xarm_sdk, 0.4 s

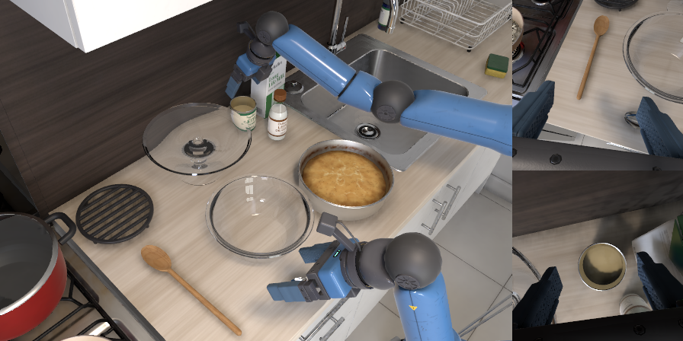R 729 -599 148, 28 -29 -91, -73 -69 0, 86. L 647 22 204, 65 -34 -68, -58 -80 -17, 94. Camera 740 458 896, -4 -70 -71, -100 2 3
right.set_servo_cartesian([729.0, -598.5, 147.5, 180.0, -23.8, -46.6])
right.set_gripper_position(778)
left.set_servo_cartesian([646.5, 22.1, 203.8, -166.2, -45.7, -46.2])
left.set_gripper_position(850)

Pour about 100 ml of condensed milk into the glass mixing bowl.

right.set_servo_cartesian([729.7, -600.0, 119.6, 180.0, -23.9, -46.6])
left.set_servo_cartesian([646.3, 22.2, 203.7, -166.2, -45.7, -46.2])
